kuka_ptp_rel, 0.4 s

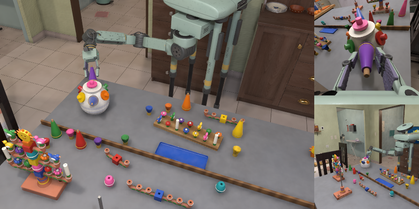R joints 98 75 -68 89 -57 81 -43, 664 -316 147, 55 64 -54, 64 -74 -22, 47. Torso joints 608. Base. Camera 1468 773 1085, -60 -46 -66, -63 78 3

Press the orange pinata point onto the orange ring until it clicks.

PTP_REL {A1 0.22, A2 0.13, A3 0.21, A4 -0.28, A5 0.22, A6 0.46, A7 -0.22}
GRIP(51.5)
